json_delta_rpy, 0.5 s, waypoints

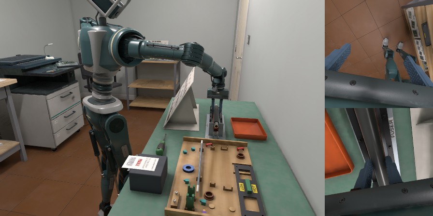R 448 -452 79, 0 0 -100, -63 78 0, 28. L 367 327 269, 0 0 -100, 0 -100 0, 110. Base. Camera -510 -1179 532, 58 73 -35, 78 -62 -1

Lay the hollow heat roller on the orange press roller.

{"right": {"position": {"x": 0.1, "y": 0.0, "z": -18.5}, "rotation": {"roll": -0.1, "pitch": 0.1, "yaw": -0.2}, "grip": 0.00}, "left": {"position": {"x": 0.0, "y": 0.2, "z": -0.1}}, "base": {"forward": -0.2, "left": -0.1, "turn_left": 0.0}}
